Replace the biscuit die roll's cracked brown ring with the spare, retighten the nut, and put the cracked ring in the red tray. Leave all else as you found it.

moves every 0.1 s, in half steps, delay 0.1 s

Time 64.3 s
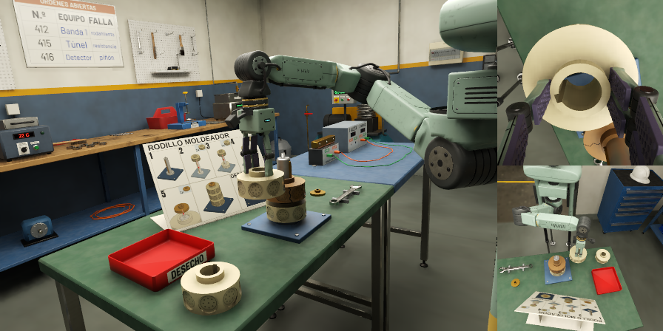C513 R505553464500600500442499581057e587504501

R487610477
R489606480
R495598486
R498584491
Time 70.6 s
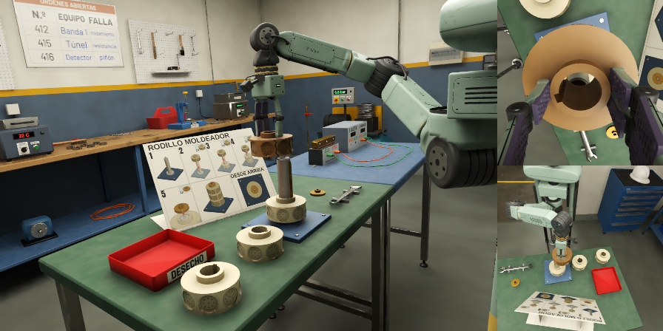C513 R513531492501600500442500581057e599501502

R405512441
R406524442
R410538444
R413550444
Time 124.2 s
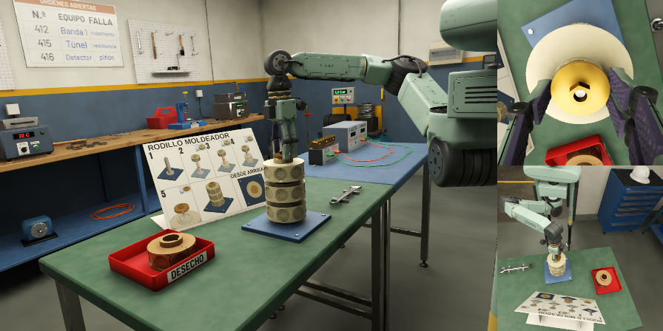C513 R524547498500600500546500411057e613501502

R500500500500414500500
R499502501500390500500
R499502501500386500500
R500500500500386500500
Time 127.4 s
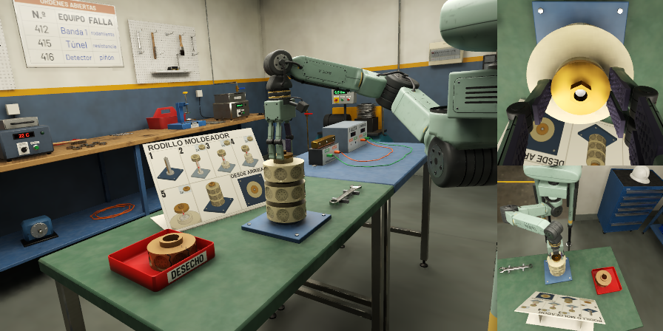C513 R524547498500600500430500429057e610512507

R500500500500614500500e514454479
R500500500500614500490e506476489
R500500500500616500500e502490496
R500500500500614500500e499504501
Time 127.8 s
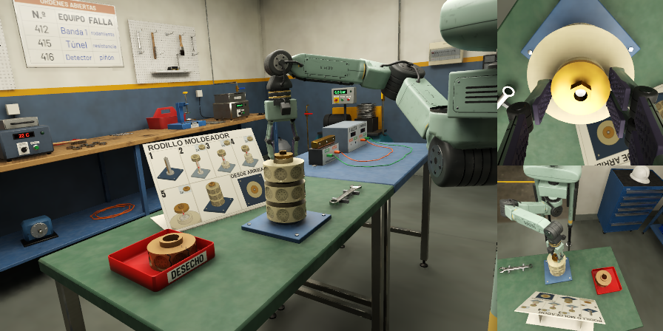C513 R524547498500600500400500501056e612505504

R499500501500616500500e500496497
R499500501500614500500e499498499
R499500501500614500500e497504503
R499500501500616500500e499502501
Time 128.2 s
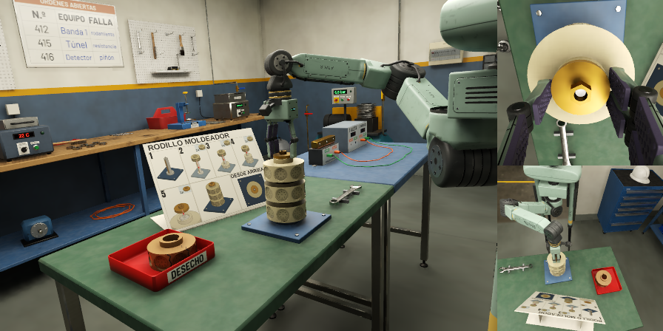C513 R524547498500600500432500574056e612504504

R499500501500614500500e497500500
R499500501500616500500e499496499
R499500501500616500500e497506503
R500500503500616500500e499496499
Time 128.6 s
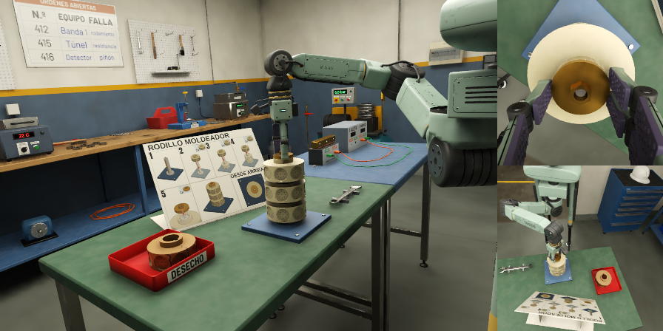C513 R524547498500600500507500600056e612505504

R500500503500616500500e499502501
R500500503500614500500e500500500
R500500503500614500500e499504501
R500500503500614500500e501498499
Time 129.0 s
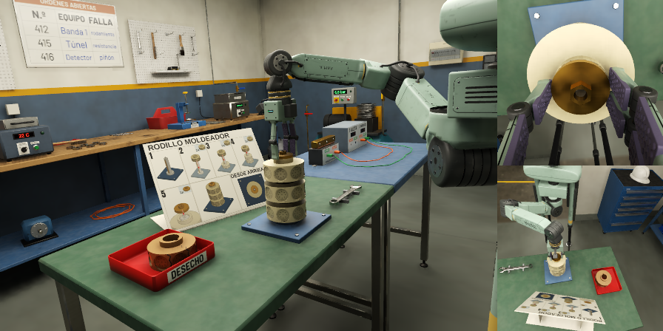C513 R524547498500600500578500563056e612505504

R500500503500614500500e500500500
R500500503500614500500e500506503
R500500503500614500500e501502501
R501500501500616500500e503500500
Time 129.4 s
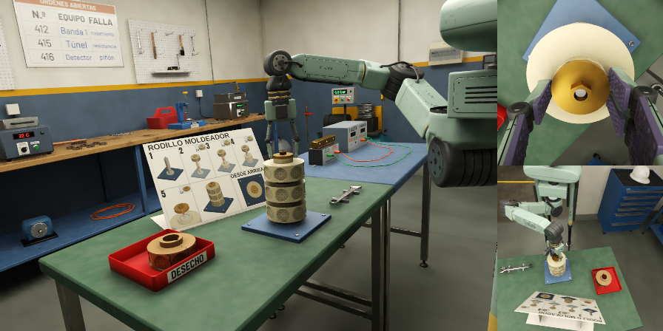C513 R524547498500600500599500487056e612505504

R501500501500614500500e503494497
R501500501500616500500
R499500499500478500500e499502501
hold
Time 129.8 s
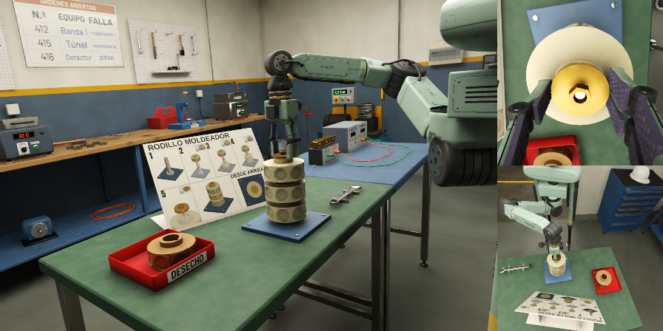C513 R524547499500600499565500424056e613503504

hold
hold
hold
R500500500500500500500
hold
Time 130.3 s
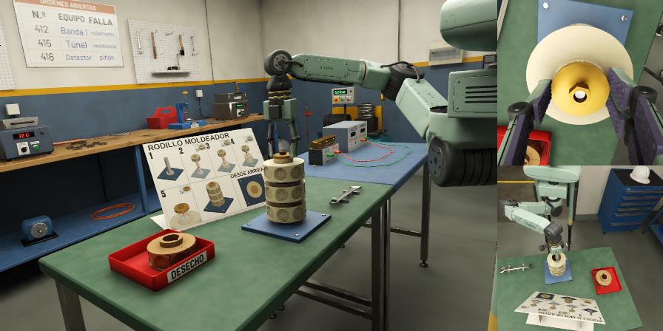C513 R524547499500600500586500449056e612505504

hold
hold
R499500499500500500510
hold
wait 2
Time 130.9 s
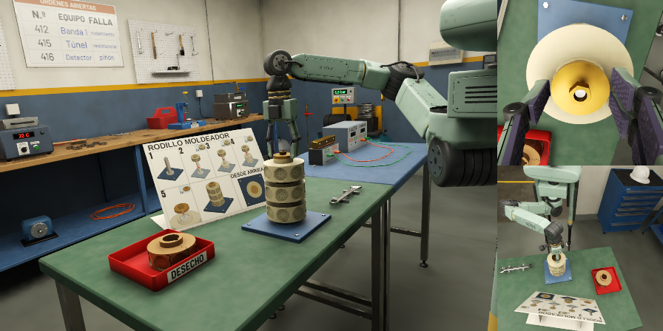C513 R524547498500600500586500449065e612505504

R501498501
R501478501504500496500
R504456504510500493500
R515458511512500492500
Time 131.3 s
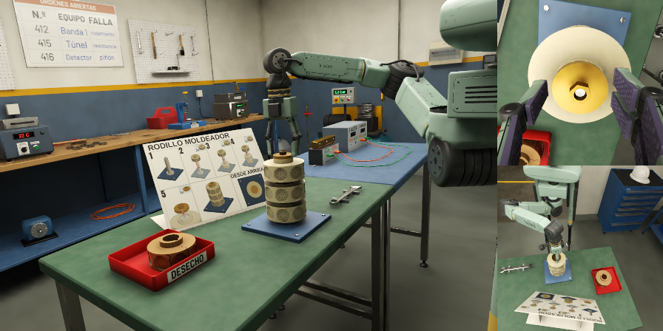C513 R524544499502600502586499449066e612504504

R527480524512502492500
R546512541515504489500
R562536555519504485500
R574550562522504482500
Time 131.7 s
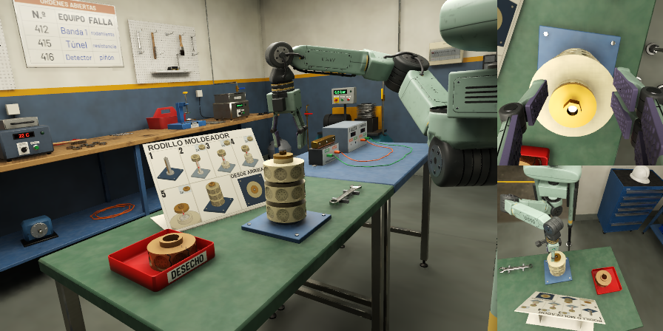C513 R531542505509599512585499448066e613499501

R577554565525504483500e547506498
R578554567525504483500e547508498
R577554565525504483500e543506496
R578554567525506483500
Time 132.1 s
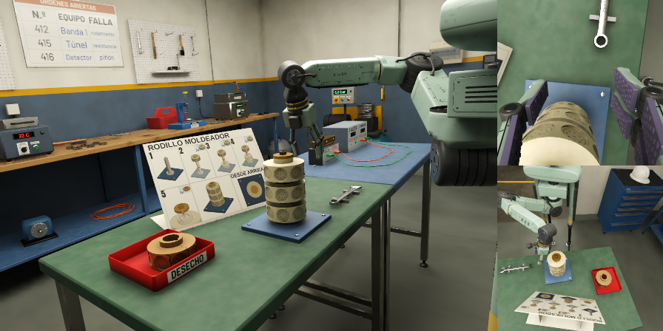C513 R547553518521594527584497445066e623500500

R578554567525506483500e540520502
R578554567525504483500e539538510
R575554564526504484500e538534506
R575556564526504484500e533520500
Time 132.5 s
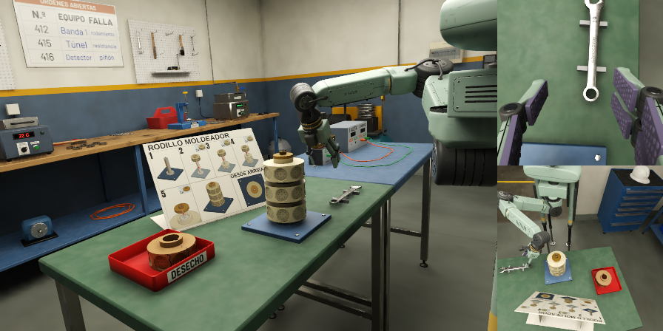C513 R563564532533585542581497442066e632504501

R577558565528504483500e527514497
R570562561526502484500
R563566553525502485500
R545564540522502488500
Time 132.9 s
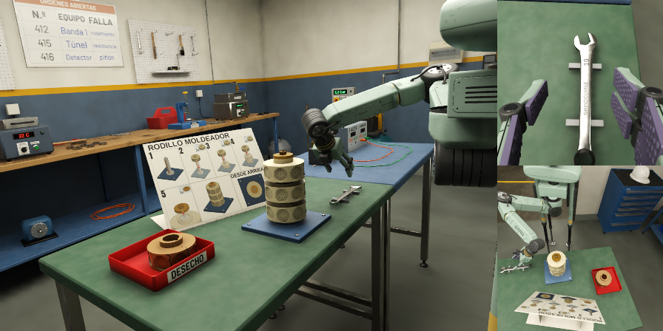C513 R578577544543571555580499440066e638508500

R527554524516502491500
R508532509509500495500
R501512501
hold
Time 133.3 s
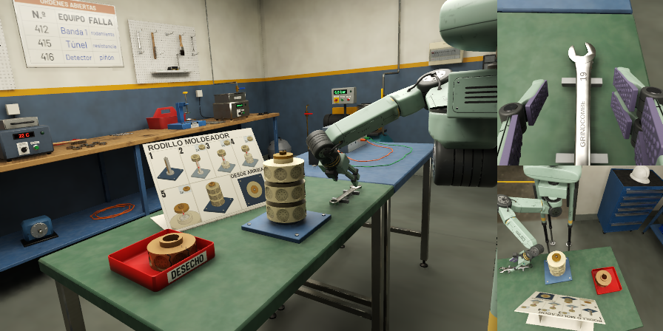C513 R583586549547563561579500439066e637512502

hold
R504516504500500500480
R510530507
R510542507
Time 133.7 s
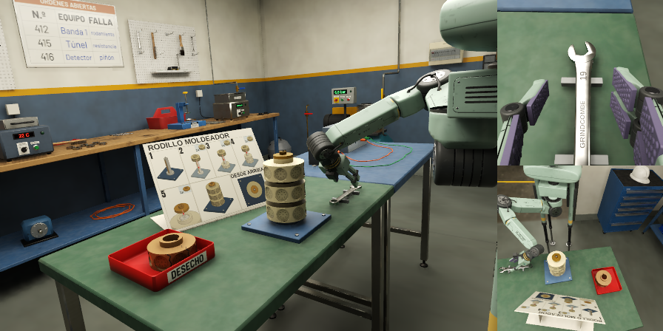C513 R584588549548563561579500439061e637513503

R504540504500500500476
R501532501
R500524500
R500514500
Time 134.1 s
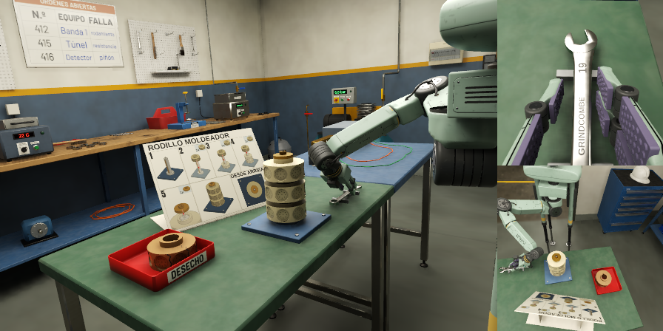C513 R585595550548563561579500439034e637517504

hold
hold
R500500500500500500466
hold
hold
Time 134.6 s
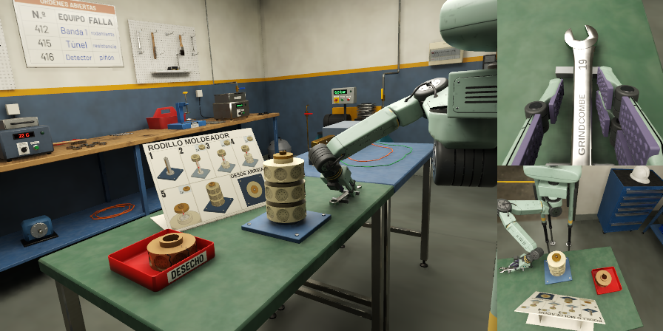C513 R585596550548563561579500439034e636518505

hold
hold
hold
hold
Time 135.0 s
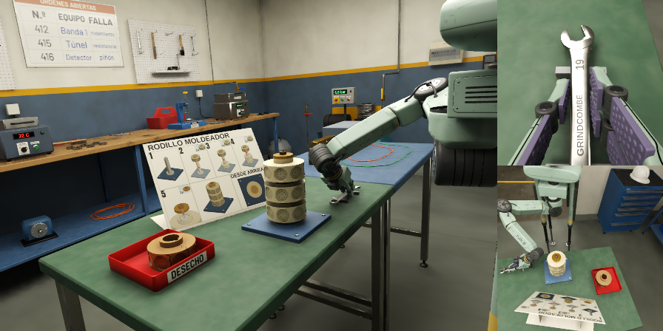C513 R585596550548563561579500439020e636518505

hold
hold
hold
R500476500500496500500
R500454500500492500500
